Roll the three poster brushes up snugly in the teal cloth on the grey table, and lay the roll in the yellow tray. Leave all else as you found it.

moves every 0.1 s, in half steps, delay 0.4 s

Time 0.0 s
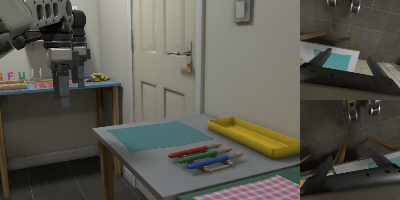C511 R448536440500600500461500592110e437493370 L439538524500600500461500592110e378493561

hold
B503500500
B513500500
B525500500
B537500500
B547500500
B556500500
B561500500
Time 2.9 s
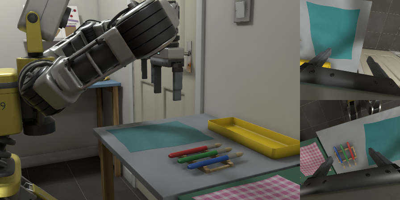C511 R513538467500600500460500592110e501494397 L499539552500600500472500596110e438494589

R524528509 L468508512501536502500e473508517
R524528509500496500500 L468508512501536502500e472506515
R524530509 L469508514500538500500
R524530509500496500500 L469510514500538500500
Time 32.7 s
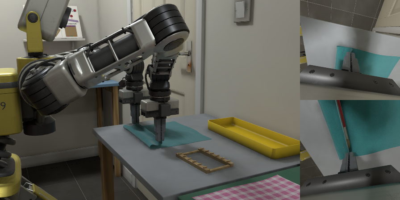C511 R508579496499600500592501540002e510493431 L486579548500600500592500540002e435517599

hold
R500500500500500500500 L500500500
hold
hold
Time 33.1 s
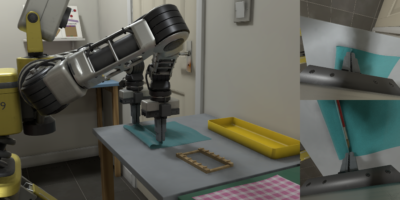C511 R508579496500600500592500540002e510493431 L486579548500600500592500540002e435517599

hold
R520500511500500500511 L519500509500498500511e508494494
R542496520500498500500 L541496518e514492492
R559482528 L558482526
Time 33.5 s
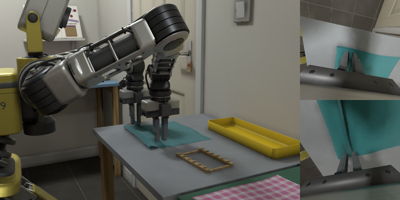C511 R509579496500600500592500540014e510493431 L486579548500600500592500540014e435517599

R568468533 L566470529
R581478538 L579476534
R592492542 L591492540
R594502543e506532557 L593504541e547504463
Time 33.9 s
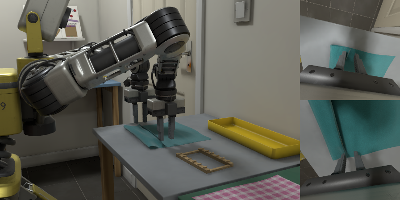C511 R515578499500600500591500541025e511494432 L492578551500600500591500541025e437516598

R590504542e502536563 L588506539
R576516536e501542559 L574516532
R558526526 L556528525
R533520515 L531520514
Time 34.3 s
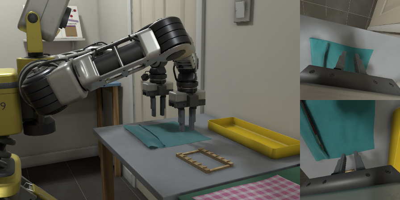C511 R533574507499600500591501541025e512499439 L510574558499600500591501541025e445516593

hold
L500500500
hold
hold
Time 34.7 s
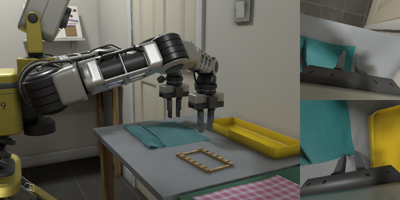C511 R548578514499600500591501541025e513508452 L524578565499600500591501541025e455518584

hold
R503516501 L502514499
R503530503 L503528501
R501530502 L501530502
R500520500 L500522500
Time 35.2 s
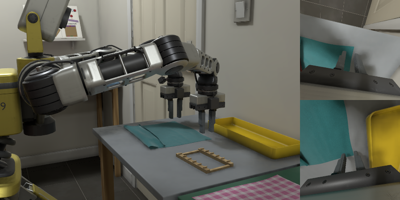C511 R548578514500600500591500541025e513509453 L525578565500600500591500541025e455519584

R500510500 L500512500
hold
hold
R500506500500500500497 L500508500500500500497
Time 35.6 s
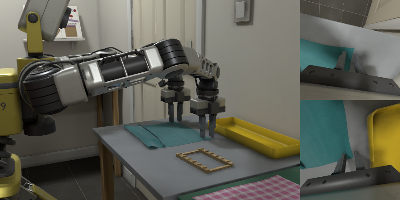C511 R549582514500600500591500541025e513511454 L525582565500600500591500541025e456521584

R502506499500500500496 L500506500500500500496
R502506499500500500497
L500506500500498500497
R500506500500500500497
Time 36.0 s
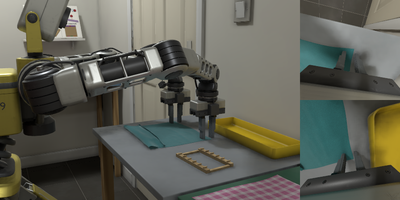C511 R548583514500600500591500541024e513512454 L525583565500600500591500541025e456522583

L500506500499500498497
R502506499500500500497
L503506501500500500497
R502506499500500500497
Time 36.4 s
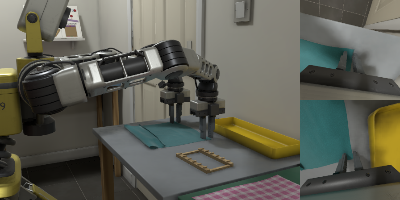C511 R548583514500600500591500541017e513512454 L525583565500600500591500542018e456522583

L500506500500500500497
R503506501500500500497 L500506500
L500506500500500500497
R500506500500498500497
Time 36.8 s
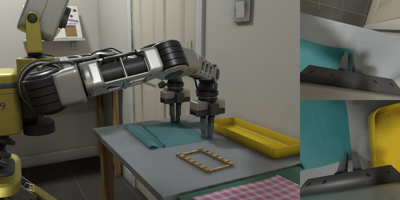C511 R548583514500600500591500541011e513512454 L525583565500600500591500541013e456522584

L500506500500500500497
R500506500500500500500
hold
hold
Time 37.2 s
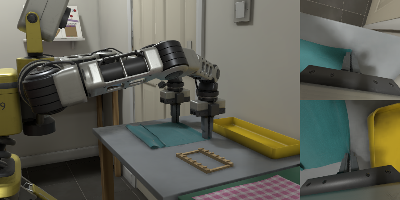C511 R549583514500600500591500541002e513512454 L525583565500600500591500542003e456522584

R497480497500500500505 L496480500
R490452493 L488452497498500501505
R479420488 L476422491500500500500e483458512
R466408483 L465410485e475446513
R450408477 L451410479
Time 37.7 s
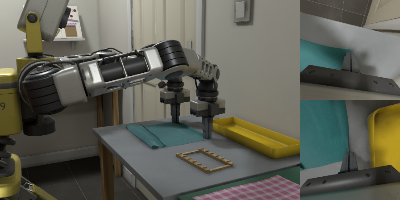C511 R549583514500600500591500541002e513512454 L525583565500600500591499542002e455522584

R436418470 L437420474
R425428466499500503500e480438447 L426432468499500503500
R418440461498500505500 L419442462498500505500
R409456456496500506500 L411456459497500508500
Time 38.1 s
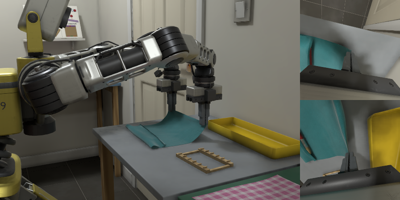C511 R544568512501600500591499541002e512502448 L520568563501600500591499542002e452514586

R402470455493500510500 L405472456496500511500e461484520
R400486454493500514500 L400488454493500514500e463488519
R397502453494500516500 L398504454493500514500e466498518
R400522454494500516500 L400522455493500514500e471508518
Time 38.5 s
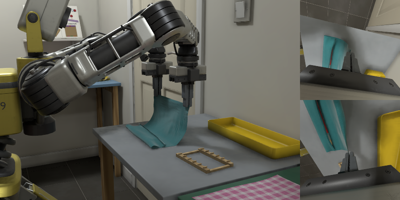C511 R528552505499600500591500541002e508489436 L505553556500600500591500541002e443506592

R402538455491500515500 L406536457492500517500e477516517
R411554459491500515500 L414550460492500517500e482522517
R422566463493500514500 L422564463493500514500e490526511
R436572470494500511500 L436570470494500511500
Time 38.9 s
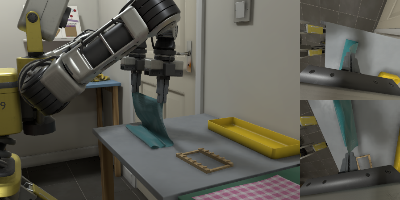C511 R507548495491600497591509541002e505484426 L484549547492600496591509541002e434504596

R450572477497500508500 L452570478495500509500
R467568485496500506500e514518516 L467566485496500506500
R475564489498500505500e512518521 L475562489
R483556492 L484554494499500503500
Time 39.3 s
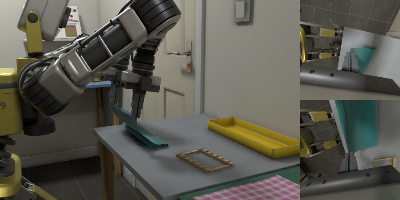C511 R487559486482598492589520541002e505485422 L465559538482598492589520541002e430508599

R489546494 L489544496
R494526496 L494526496
R499508498
L500500500
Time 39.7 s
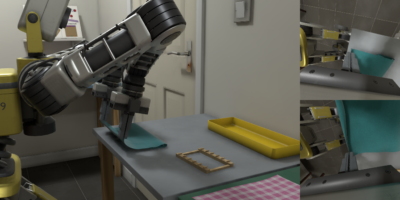C511 R479574483477597489588525540002e508490425 L456574534477597489588525540002e430515601

hold
R500500500500500500512 L501500502500500500512
hold
L500500500
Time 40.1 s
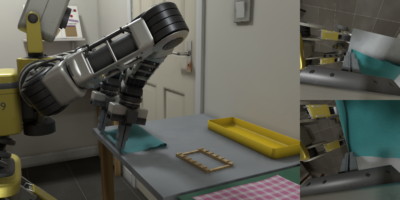C511 R477580482477597490588526540002e510492427 L455580534476597489588526540002e431518601

hold
hold
hold
R500496500500500500510 L500496500
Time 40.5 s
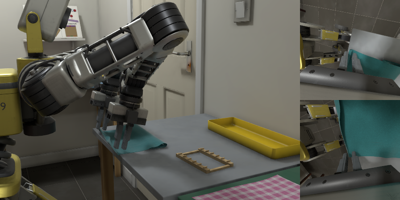C511 R477580482477597490588526540014e510492427 L455580534477597489588526540014e431518601

R501476502 L501474502
R502458508 L502450508502500499500
R509462533502500495500 L506440528504500494500
R515480561505500487500 L512440550506500489500e449470514
R518494578506500484500 L515442566507500486500
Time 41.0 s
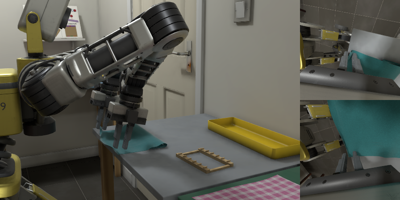C511 R477579482476597490588526540024e510492427 L455579534476597489588526540014e431518601

R520502583509500485500 L515444572507500486500
R523506584509500485500e487494572 L516448574507500486500
R521506585508500483500 L516448574508500483500
R521506585508500483500 L516446574510500482500
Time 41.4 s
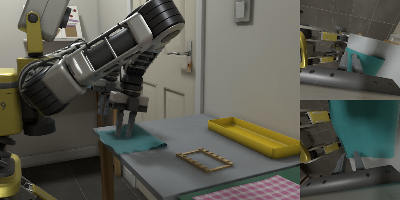C511 R480572491483598492589519541024e508488431 L457566541482598492589519541014e424512603

R521506579507500486500 L516448568509500485500
R514502549505500491500 L510468542505500491500
hold
hold
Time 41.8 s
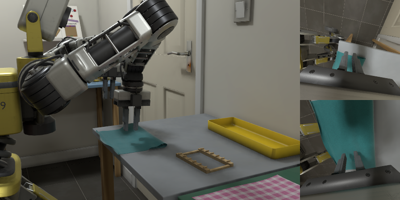C511 R484573509494600497591506541024e505487446 L460554558495600497591506541014e411511606

R502500499502500499500
hold
hold
hold
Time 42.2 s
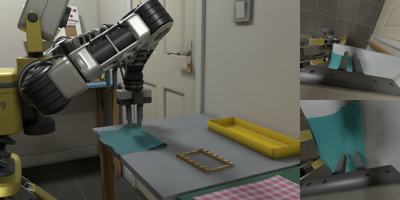C511 R487574518500600500591501542024e503488455 L462548565500600500591500542014e405511606

R501522497
R505542497
R523532507
R546510519
R556504525
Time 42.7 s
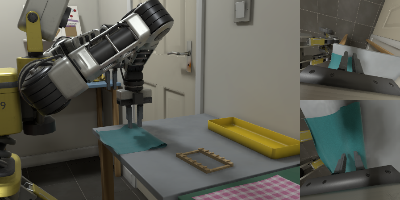C511 R487574518500600500591500542024e503488455 L462548565500600500591500542014e405511606

R556502527
R556502525
R556502525e502520514
R556502527e499518518
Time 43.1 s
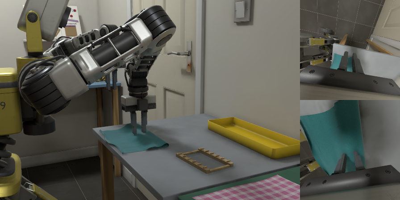C511 R492579520500600500591500541024e505492456 L462548565500600500591500542014e405511606

R553498524
R531480514
R506462504
R497470499
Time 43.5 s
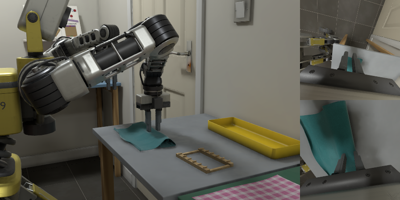C511 R504579525500600500591500541024e507497458 L462548565500600500591500542014e405511606

hold
R500498500
hold
R500500500
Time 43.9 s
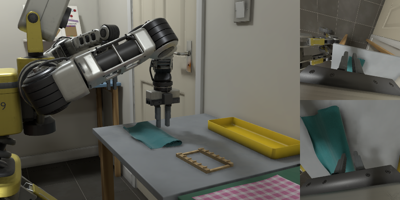C511 R511575528500600500591500542024e506498460 L462548565500600500591500542014e406511606

hold
hold
R500502500
hold
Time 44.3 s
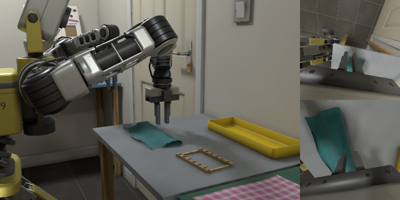C511 R511574528500600500591500541024e506497459 L462548565500600500591500542014e406511606

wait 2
R464502484
R430506468
R438522471
R471536485
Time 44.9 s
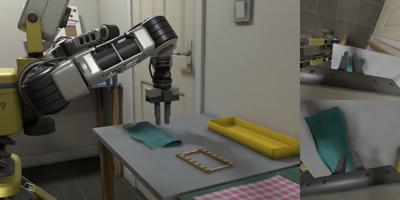C511 R511574528500600500591500541024e506497460 L462548565500600500591500542014e406511606

R508528503
R536508516
R549506521
R552506522
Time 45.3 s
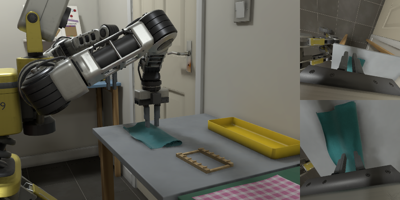C511 R501576524500600501591499542024e506494457 L462548565500600500591500542014e405511606

R552504522
R553506524
R553504524
R553502524
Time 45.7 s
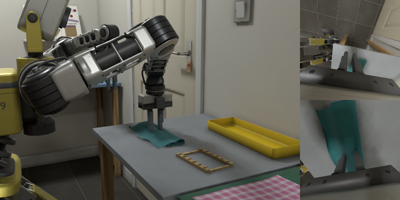C511 R506579526500600501591500541024e507498459 L462548565500600500591500542014e406511606

R553502524
R548500522
R528482513
R506464504e491478504
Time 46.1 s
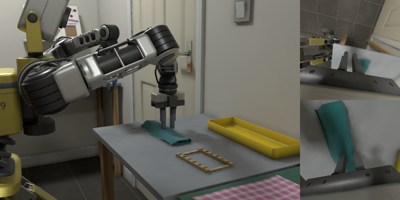C511 R517579531500600500591500541024e507503463 L462548565500600500591500542014e406511606

R497470499
hold
R500500500
hold
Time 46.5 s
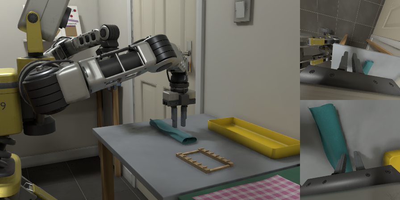C511 R527578535499600500591501541024e506508468 L462548565500600500591500542014e406511606

hold
hold
hold
R500498500
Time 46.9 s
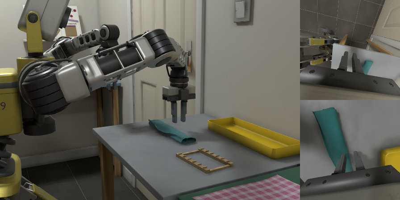C511 R526574535500600500591500541024e505505467 L462548565500600500591500542014e406511606

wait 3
R481500491500500500540
R461504483500500500540
R461516483500500500540
R472532487
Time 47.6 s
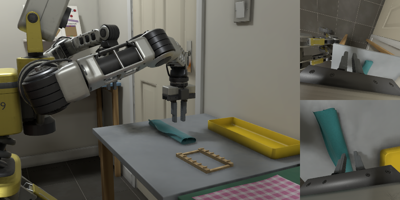C511 R526574535500600500591500541024e505505467 L462548565500600500591500542014e406511606

R486540493
R497538497
R499524498
hold
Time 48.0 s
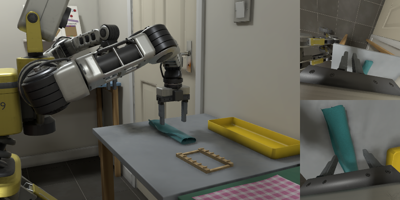C511 R520575532500600500591500542079e506502464 L462548565500600500591500542014e406511606

hold
hold
R501500502500500500460
R501500502500500500460
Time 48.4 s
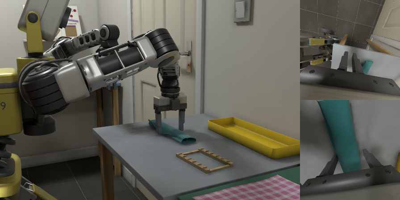C511 R518583531500600500591500541079e507505464 L462548565500600500591500542014e406511606

R500500500500500500460
R500500500500500500490
R500500500500500500490
R509498500501502497490
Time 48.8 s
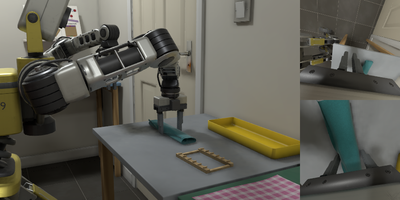C511 R518583531500600500591500541049e507505464 L462548565500600500591500542014e406511606

R514500502501502497490
R504506500500500500490
R500504500500500500491
R500504500500500500491
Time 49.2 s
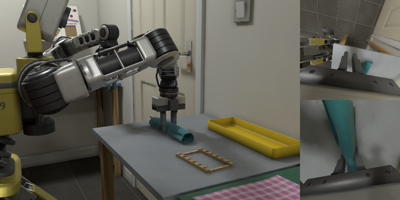C511 R516582531499600500591501542024e507505464 L462548565500600500591500542014e405511606

R500504500500500500491
hold
hold
hold
